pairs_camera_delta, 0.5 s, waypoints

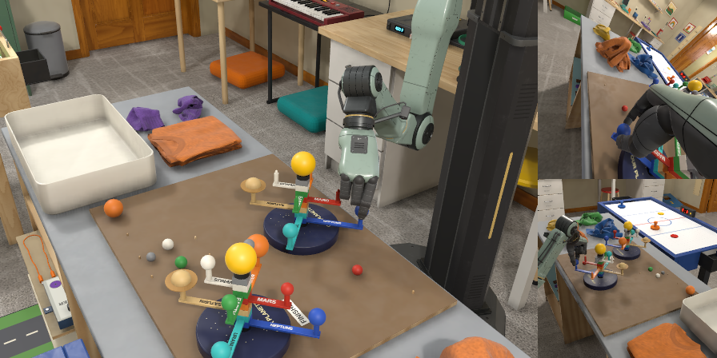R 198 58 1193, 0 85 53, -14 53 -84, 12, tips 20 35 148, 21 77 150, 8 54 76, -13 52 67. Base. Camera 1543, 0 -85 -53

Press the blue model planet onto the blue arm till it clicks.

position x=+0 y=+4 z=+3 rotation rx=+0.0 ry=+0.2 rz=-0.1 grip=-12 thumb thumb_x=+2 thumb_y=+28 thumb_z=-9 index index_x=+5 index_y=-28 index_z=-10 middle middle_x=+0 middle_y=-1 middle_z=+1 ring ring_x=+0 ring_y=-1 ring_z=+2
